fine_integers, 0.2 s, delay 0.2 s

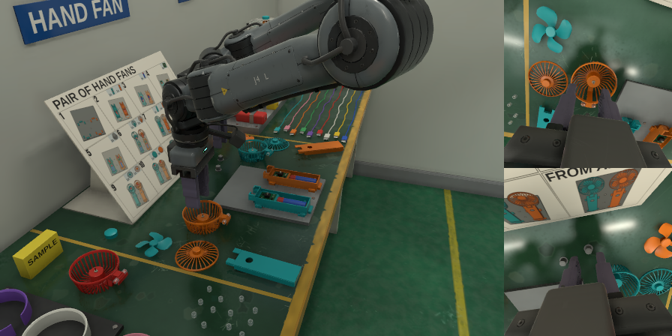R 338 -131 60, -1 0 -100, -1 -100 0, 26. L 259 158 82, 0 0 -100, 5 -100 0, 36. Base. Camera -68 736 524, 29 -81 -50, -94 -33 -2
33794,-13067,5978,-31415,207,110,2575,25887,15791,8248,-31386,-817,7,3575,0,0,0

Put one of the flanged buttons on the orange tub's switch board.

33739,-13135,3563,-31411,225,108,2575,25879,15784,8257,-31387,-817,7,3575,-9,13,0
